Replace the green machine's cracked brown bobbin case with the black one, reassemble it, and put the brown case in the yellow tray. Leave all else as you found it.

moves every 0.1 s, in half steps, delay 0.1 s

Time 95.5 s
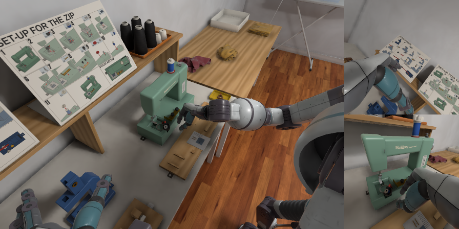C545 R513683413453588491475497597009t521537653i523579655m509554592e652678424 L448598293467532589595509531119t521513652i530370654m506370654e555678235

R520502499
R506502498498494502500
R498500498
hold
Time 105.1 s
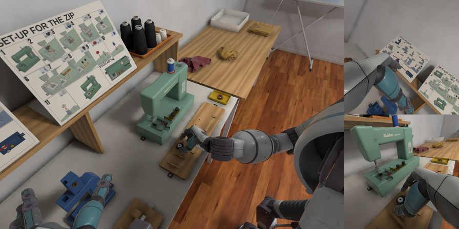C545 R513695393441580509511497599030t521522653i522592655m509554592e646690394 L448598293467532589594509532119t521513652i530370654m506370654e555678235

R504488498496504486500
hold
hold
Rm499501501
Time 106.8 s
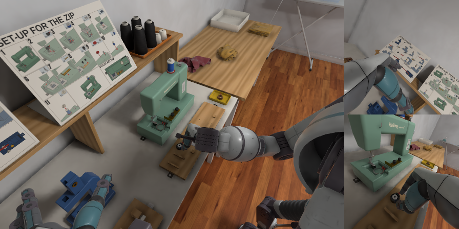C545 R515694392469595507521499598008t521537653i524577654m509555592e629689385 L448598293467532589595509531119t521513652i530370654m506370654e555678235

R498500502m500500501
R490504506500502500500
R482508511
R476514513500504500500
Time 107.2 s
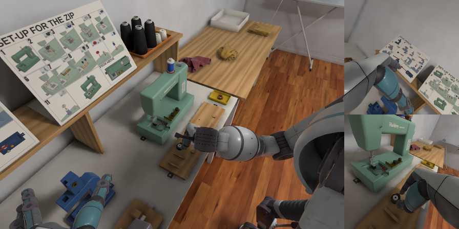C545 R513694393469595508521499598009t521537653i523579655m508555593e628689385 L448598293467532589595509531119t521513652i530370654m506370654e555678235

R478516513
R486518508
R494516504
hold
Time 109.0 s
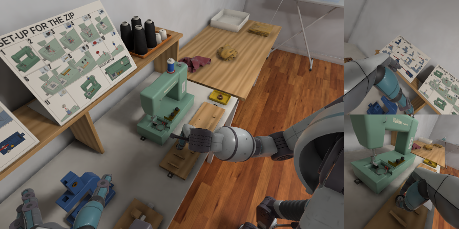C545 R510697395469595508523499597005t522540654i524576655m508555593e626688384 L448598293467532589595509531119t521513652i530370654m506370654e555678235

Rt499508499i500499499
Rt499504498i501495498
Rt500510497i502489497m500500497
Rt500514495i502483495m500499496
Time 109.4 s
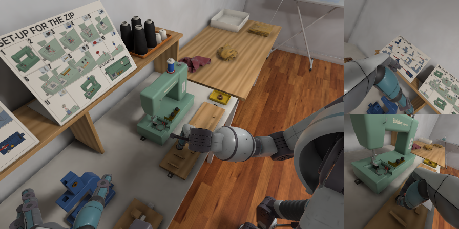C545 R510697395469595508523499597001t522543654i524575656m508555592e626688384 L448598293467532589595509531119t521513652i530370654m506370654e555678235

Rt501517494i503482494m500499496
Ri503482494m500500496
Rm500500496
R500506500t501517495m500500496
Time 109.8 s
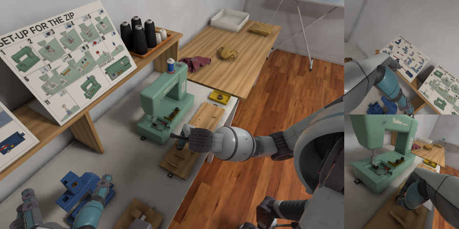C545 R510697395469595508523499597001t522542654i524574656m508554587e626688384 L448598293467532589595509531119t521513652i530370654m506370654e555678235

hold
R500504500m500500496
hold
Rm500500496
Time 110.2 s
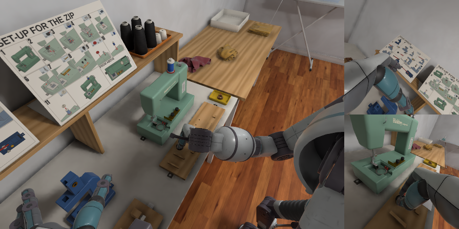C545 R510697395469595508523499597001t522542654i524574656m509554583e626688384 L448598293467532589595509531119t521513652i530370654m506370654e555678235

hold
Rm500501498
hold
hold
R500492500
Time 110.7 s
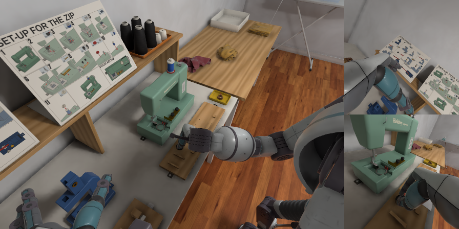C545 R510697395469595508523499597001t522542654i524574656m509555579e626688384 L448598293467532589595509531119t521513652i530370654m506370654e554678235

R500482500
R500472502t501515495i502485495m500501499
R500472500t501511497i501489497
R500482500t502509497i501491497
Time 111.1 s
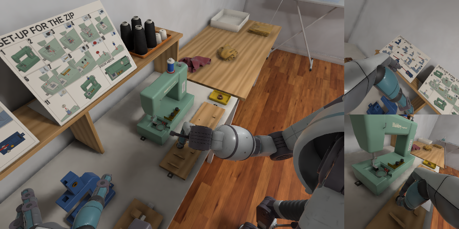C545 R510693395469595508523499597002t520542654i524574656m509556579e625688385 L448598293467532589595509531119t521513652i530370654m506370654e554678235

Rm500500501
R500500500
Rt501510498
hold
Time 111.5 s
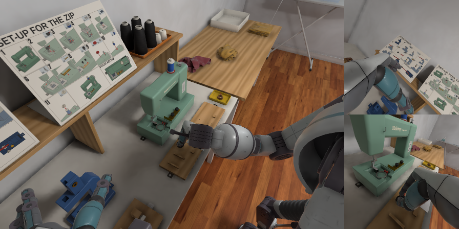C545 R510692395469595508523499597002t521542654i524574655m509556579e624688385 L448598293467532589595509531119t521513652i530370654m506370654e554678235

hold
R494484512500502500500
R485466528e476492497
R470450549500502500500i501490497e460486497
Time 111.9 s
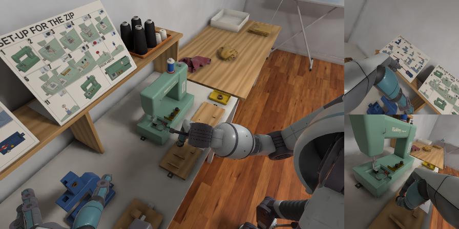C545 R509688398469595508524499597002t520542654i524574655m509556579e622687385 L448598293467532589595509531119t521513652i530370654m506370654e554678235

R458450557500502500500e448480506
R448460560e445470538
R442480554t502511497e448460568
R438496552t502513496i502488496e455454583
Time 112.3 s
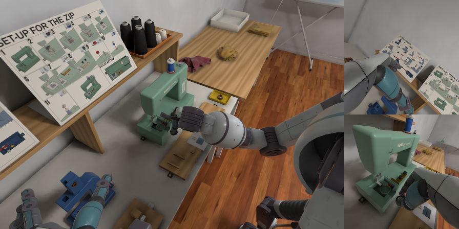C545 R499681409469595509525499597002t520542654i524574655m509556579e611681391 L448598293467532589594509532119t521513652i530370654m506370654e554678235

R439504548t502514496i502487496m500500499e459452581
R447506538t502516495i502485495e464456569
R459504529t502517495i502484495e472462555
R477502517i503483495e485478532
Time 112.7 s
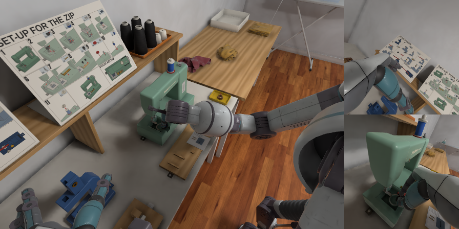C545 R488682417470595509525498597002t520542654i524574655m509556579e604672405 L448598293467532589594509532119t521513652i530370654m506370654e555678235

Re496492512
R500502498t503515495i503485495
Rt502511497i501490497
Rt502509497i500491497
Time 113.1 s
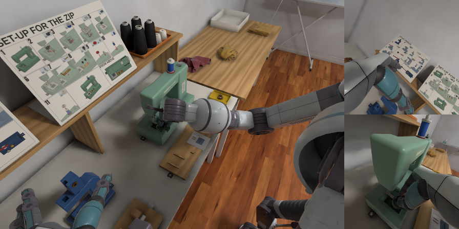C545 R487682418469595509525499597002t520542654i525573656m509556578e603671407 L448598293467532589595509531119t521513652i530370654m506370654e555678235

Rm500500501
R500502502500502500500i501491497
R494506504500504500500e492494504
R490512504500506498500e486488510
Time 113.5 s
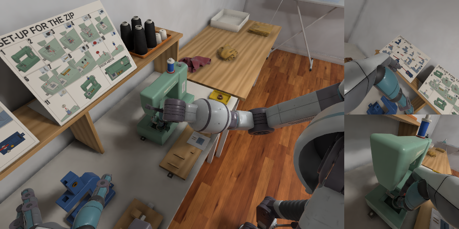C545 R486682419469595510526499596002t520542654i524573656m509556579e603671407 L448598293467532589595509531119t521513652i530370654m506370654e555678235

R490514504e488486514
R492514504500502500500e494488514
Re498492510
hold
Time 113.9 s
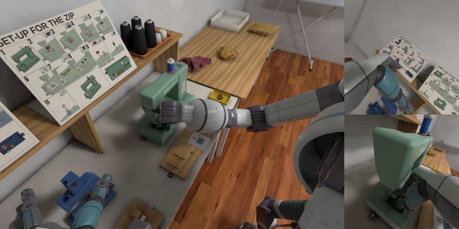C545 R485685420470595510528498596002t520542654i524573656m509556579e601668410 L448598293467532589595509531119t521513652i530370654m506370654e555678236

hold
hold
R500506500500498500500
R500510500500496500500
R500512500500496500500
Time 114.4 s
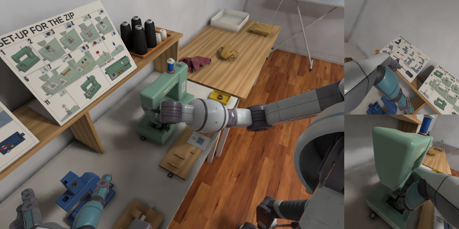C545 R485685419470595510527499596002t520542654i524573656m509556579e602669410 L448598293467532589595509531119t521513652i530370654m506370654e555678236

R502510500
R502510500
R502510500
hold
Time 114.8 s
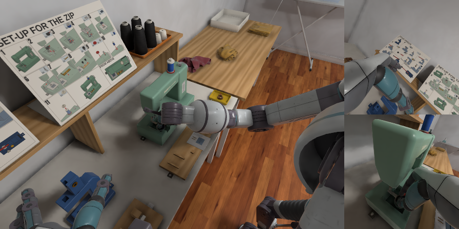C545 R485687419470595510526499597002t520542654i524573656m509556579e603670410 L448598293467532589595509531119t521513652i530370654m506370654e555678236

R500504500
R500504500t502511497i502489497
Rt502513497i502488496
hold
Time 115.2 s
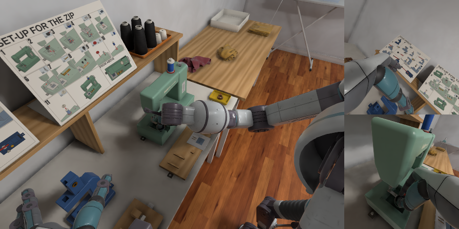C545 R485688419469595509526499597002t520542654i524574656m509556579e603670409 L448598293467532589595509531119t521513652i530370654m506370654e555678236

R500500500t502507498i501493497m500500502
R500498500t501497499i499503499m500500505
Rt501490499i499510499m500499507
Rt501489500i499511500m500499510
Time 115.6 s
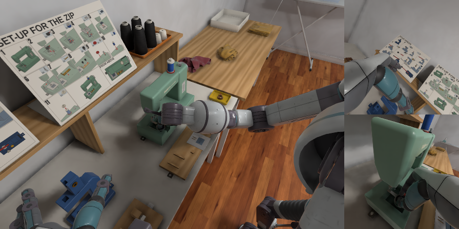C545 R485687419470595509526499597007t521539653i524577655m509556584e603670410 L448598293467532589595509531119t521513652i530370654m506370654e555678235

Rt500492500i499508500
Rt500497500i499502500m500499505
Rm500500502
hold
hold
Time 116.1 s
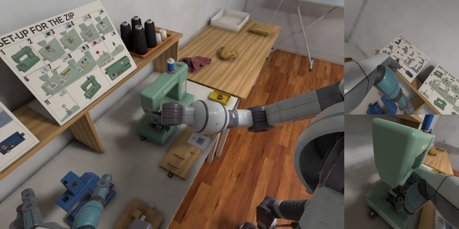C545 R485687419470595510526499597018t521531653i523584655m509554593e603670410 L448598293467532589595509531119t521513652i530370654m506370654e555678236

R500498500
R500492500
R504482498
R520470489500498500500
R539464481500496502500
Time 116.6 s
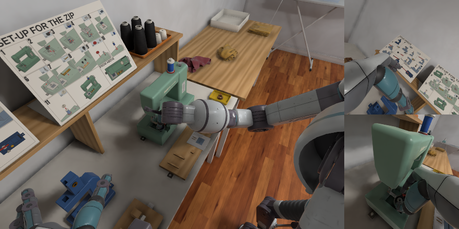C545 R488683418469595509525499597018t521531653i523584655m509555593e603670410 L448598293467532589595509531119t521513652i530370654m506370654e555678236

R555474480500484506500
R562490486500472510500
R564502492500464512500
R560506494500462512500
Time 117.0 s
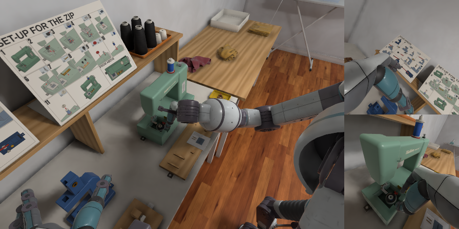C545 R500681414462592503506499600018t521531653i523584655m509555593e618674415 L448598293468532589595509531119t521513652i530370654m506370654e555678236

R556506496502462512500
R554508496500462514500
R554506496500462514500e614498550
R554508496500464514500e614490550
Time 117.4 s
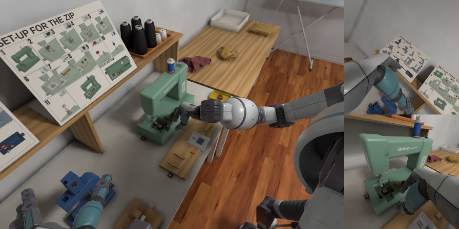C545 R510682413455589493480497598018t521531653i523584655m509555593e641676424 L448598293468532589595509531119t521513652i530370654m506370654e555678236

R546504497500468512500
R538504497498474510500
R520502497498484506500
R508502500
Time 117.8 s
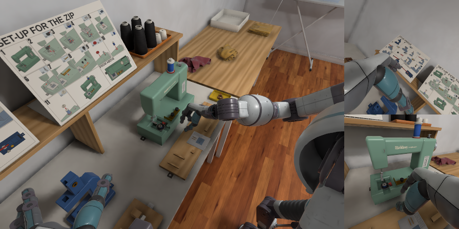C545 R517683412452587486466495594018t521531653i523584655m509555593e657674431 L448598293467532589595509531119t521513652i530370654m506370654e555678236

hold
hold
hold
hold
Rt500499501i500502501
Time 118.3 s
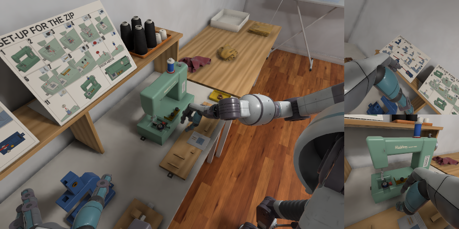C545 R517683412452586486465496594018t521531653i523584655m509555593e657674431 L448598293467532589595509531119t521513652i530370654m506370654e555678235

Rt500490502i499513502
Rt500474502i499526501
Rt500466500i499537498
Rt500468497i500530496
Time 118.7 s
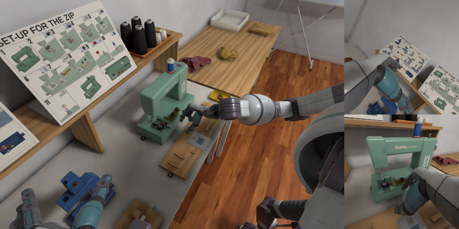C545 R517683412452586486465496594056t521507656i521613656m509555593e657674431 L448598293467532589595509531119t521513652i530370654m506370654e555678235

Rt500480496i500517496
hold
hold
hold
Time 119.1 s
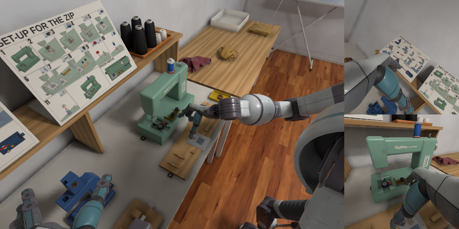C545 R517683412452586486465496594082t521487652i521625654m509555593e657674431 L448598293467532589595509531119t521513652i530370654m506370654e555678235

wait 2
R514506496500492504500t500507502i500498501
R530512491500484506500t500510502i500495501
R544518489500478508500t500512501i500492500e579480526
R548518486500474510500t500511500i500491500
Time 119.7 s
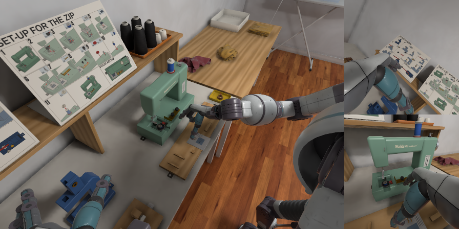C545 R520685411451585483459495591072t521495654i522621655m509555593e666672433 L448598293468532589595509531119t521513652i530370654m506370654e555678235

R550520484500472510500t500510500i500491500
R550520484500472510500t500510500i500490500
R550518484500474510500t500509499i500490498
R550520484500474510500t500510493i500490492e581456525
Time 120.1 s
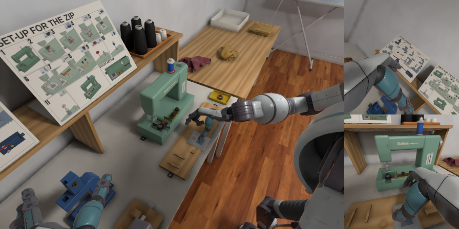C545 R530689407450582474443491582052t521508653i522608655m509555593e683666438 L448598293467532589595509531119t521513652i530370654m506370654e555678235

R550520484498472510500t502510487i502491488e575452528
R548522486498472510500t502509484i502492485e571452524
R544530489498476508500i501497492e562462514
R538536491498480508500t501504492i501498495e550470508
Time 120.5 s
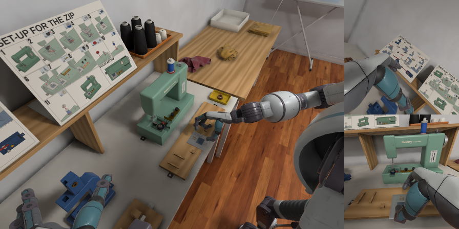C545 R540693404450579465430487570032t523521638i524594639m509555593e697657442 L448598293467532589595509531119t521513652i530370654m506370654e555678236

R522544493t501502496i501498496e530488499
R508542498
R500526500500498500500t501500500
hold
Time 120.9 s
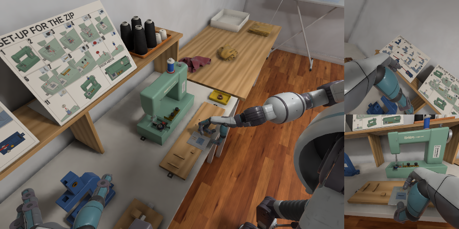C545 R544701402451578461425485565028t524524633i525592635m509555593e701656441 L448598293467532589595509531119t521513652i530370654m506370654e555678235

Rt499500500
Rt499500500
hold
hold
R492508496
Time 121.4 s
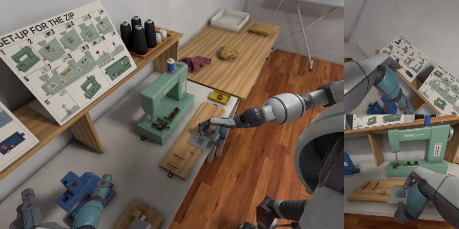C545 R544701402451578461425485564028t524524633i525592635m509555593e701656441 L448598293467532589595509531119t521513652i530370654m506370654e555678235

R486516492
R482522491498502500500
R486524492
R490520494
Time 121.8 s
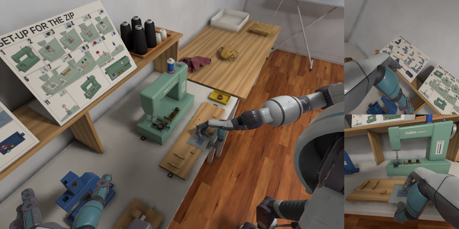C545 R541705401451578460425486565028t524524633i525592635m509555593e698660439 L448598293467532589595509531119t521513652i530370654m506370654e555678235

R498516500
R500510500
R502506500500500498500i499501501
hold
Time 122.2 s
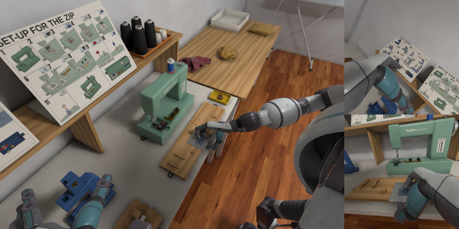C545 R540707401451578461425485565028t524524633i525592634m509555593e698661438 L448598293467532589595509531119t521513652i530370654m506370654e555678235

hold
Rt500501500i499499501
Rt500504500i500496501
hold
Rt500505500i500496501
